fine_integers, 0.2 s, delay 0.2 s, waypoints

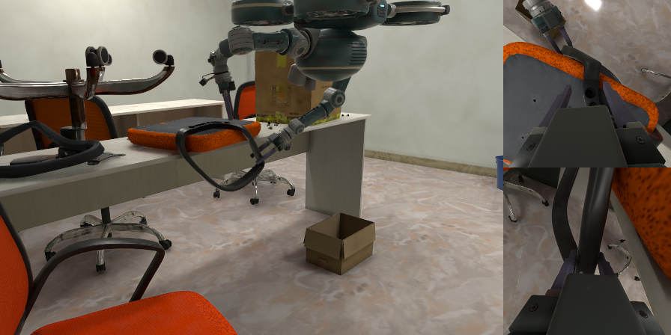R 226 207 674, 36 74 -56, 91 -15 39, 39. L 229 337 875, -8 -18 -98, -72 69 -7, 62. Camera -1031 1351 1075, 72 -64 -25, -67 -74 -1
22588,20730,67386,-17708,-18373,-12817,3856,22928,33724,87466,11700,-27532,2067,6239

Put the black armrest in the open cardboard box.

22542,20659,67290,-17759,-18369,-12806,2874,22395,34188,87464,11097,-27685,2149,6239
